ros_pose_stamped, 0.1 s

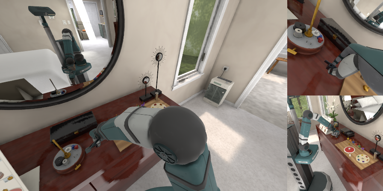R 351 447 73, -8 7 -99, 69 73 0, 2, tips 15 34 124, 16 58 126, 7 44 64. Base. Camera 27 173 675, 80 0 -60, 0 -100 0
pose: {position: {x: 0.3514, y: 0.4469, z: 0.0730}, orientation: {x: -0.369, y: -0.928, z: -0.018, w: 0.050}}
gripper: {position: 0.0020}
thumb: {thumb_x: 0.0150, thumb_y: 0.0338, thumb_z: 0.1243}
index: {index_x: 0.0158, index_y: 0.0576, index_z: 0.1257}
middle: {middle_x: 0.0065, middle_y: 0.0441, middle_z: 0.0641}
base: {forward: 0.0000, left: 0.0000, turn_left: 0.000}

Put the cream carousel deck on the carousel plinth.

pose: {position: {x: 0.3200, y: 0.5080, z: 0.0851}, orientation: {x: -0.322, y: -0.945, z: -0.019, w: 0.052}}
gripper: {position: 0.0000}
thumb: {thumb_x: 0.0161, thumb_y: 0.0449, thumb_z: 0.1212}
index: {index_x: 0.0178, index_y: 0.0472, index_z: 0.1225}
middle: {middle_x: 0.0065, middle_y: 0.0451, middle_z: 0.0627}
base: {forward: 0.0003, left: 0.0000, turn_left: 0.001}
